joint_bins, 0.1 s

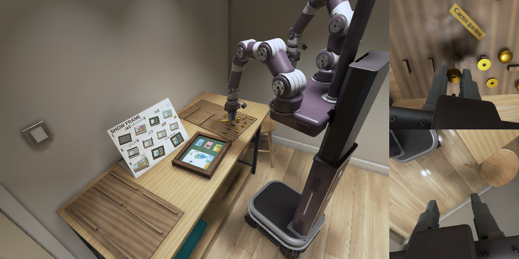R joints 18 -4 30 122 1 32 -98, 314 -269 317, 1 0 -100, 98 -18 1, 50. L joints -13 48 40 75 0 16 7, 447 99 71, 2 0 -100, -10 -99 0, 22. Torso joints 843. Base. Camera -336 969 870, 65 -46 -60, -63 -77 -9

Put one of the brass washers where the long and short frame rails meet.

128 128 128 128 128 128 128 137 138 128 126 127 127 132 128 44 128 128 128 128
